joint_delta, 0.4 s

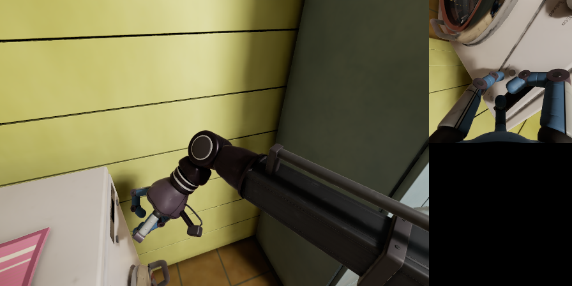R joints -76 123 163 41 -72 -70, 91 817 765, -53 45 -72, -55 47 70, 9, tips 0 0 147, 16 9 108, -16 10 108. Torso joints 462. Camera -72 534 1196, 72 40 -57, 50 -87 1

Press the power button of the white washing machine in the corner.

R486504504497506508501t500500500i500500500m500500500
